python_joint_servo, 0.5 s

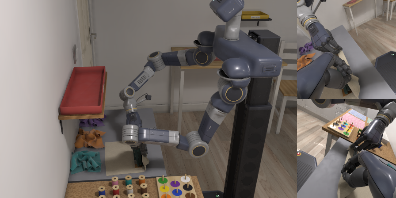R joints 33 72 -105 76 116 -57 -56, 423 -43 61, -25 0 -97, 0 100 0, 0, tips 16 47 121, 23 54 124, 5 53 124, -10 43 56, -22 42 51. L joints -9 27 15 77 36 -115 -76, 421 95 61, -25 -5 -97, -1 100 -5, 0, tips 16 -43 123, 24 -54 125, 6 -54 124, -10 -43 56, -22 -42 51. Torso joints 580. Base. Camera 508 1289 942, -8 -89 -44, -100 9 0
right.servo_j([0.575, 1.249, -1.840, 1.325, 2.029, -0.994, -0.978])
right.gripper.move(0.000)
right.move_thumb(0.016, 0.047, 0.121)
right.move_index(0.023, 0.054, 0.124)
right.move_middle(0.005, 0.053, 0.124)
right.move_ring(-0.010, 0.043, 0.056)
right.move_little(-0.022, 0.042, 0.051)
left.servo_j([-0.160, 0.476, 0.265, 1.344, 0.626, -2.010, -1.329])
left.gripper.move(0.000)
left.move_thumb(0.016, -0.043, 0.123)
left.move_index(0.024, -0.054, 0.125)
left.move_middle(0.006, -0.054, 0.124)
left.move_ring(-0.010, -0.043, 0.056)
left.move_little(-0.022, -0.042, 0.051)
torso.move(0.580)
base.move(0.000, 0.000, 0.000)

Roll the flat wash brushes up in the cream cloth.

right.servo_j([0.464, 1.219, -1.785, 1.089, 2.114, -1.135, -1.059])
right.move_thumb(0.017, 0.058, 0.116)
right.move_index(0.022, 0.046, 0.121)
right.move_middle(0.005, 0.046, 0.120)
right.move_little(-0.021, 0.041, 0.051)
left.servo_j([-0.128, 0.595, 0.252, 1.118, 0.594, -1.997, -1.344])
left.move_thumb(0.017, -0.058, 0.116)
left.move_index(0.021, -0.044, 0.121)
left.move_middle(0.005, -0.047, 0.120)
left.move_ring(-0.010, -0.043, 0.055)
left.move_little(-0.021, -0.042, 0.051)
